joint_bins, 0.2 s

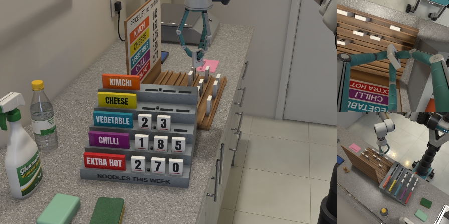R joints 110 69 -90 123 105 -101 -20, 465 -324 218, 0 0 -100, 25 97 0, 16, tips 0 -15 197, 12 6 198, -13 7 199. Torso joints 404. Base. Camera 227 921 728, 22 -84 -49, -97 -26 0

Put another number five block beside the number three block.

133 110 126 133 134 133 174 3 128 128 128 128 128 128 128 128 128 128 128 128 128
